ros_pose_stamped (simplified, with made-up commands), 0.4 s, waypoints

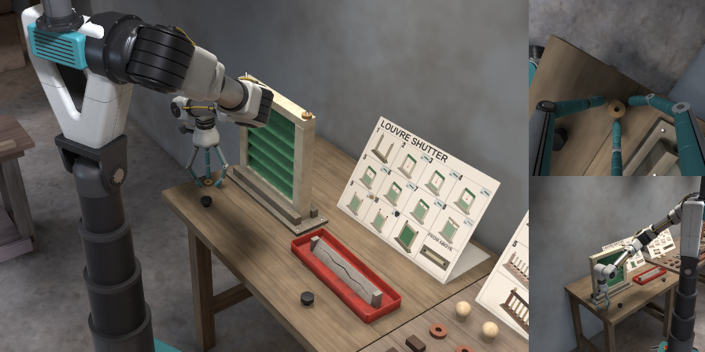R 519 71 12, 0 0 -100, 91 -41 0, 43, tips 0 -28 199, 24 14 199, -24 14 199. Base. Camera -870 -965 1206, 71 42 -56, 52 -86 0
pose: {position: {x: 0.5193, y: 0.0712, z: 0.0119}, orientation: {x: 0.840, y: 0.543, z: -0.002, w: 0.000}}
gripper: {position: 0.0431}
thumb: {thumb_x: 0.0000, thumb_y: -0.0282, thumb_z: 0.1991}
index: {index_x: 0.0237, index_y: 0.0143, index_z: 0.1994}
middle: {middle_x: -0.0242, middle_y: 0.0138, middle_z: 0.1994}
base: {forward: 0.0000, left: 0.0000, turn_left: 0.000}

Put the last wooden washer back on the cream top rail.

pose: {position: {x: 0.5192, y: 0.0712, z: 0.0115}, orientation: {x: 0.840, y: 0.543, z: -0.002, w: 0.000}}
gripper: {position: 0.0271}
thumb: {thumb_x: 0.0000, thumb_y: -0.0188, thumb_z: 0.1991}
index: {index_x: 0.0150, index_y: 0.0088, index_z: 0.1984}
middle: {middle_x: -0.0148, middle_y: 0.0088, middle_z: 0.1984}
base: {forward: 0.0001, left: 0.0000, turn_left: 0.000}
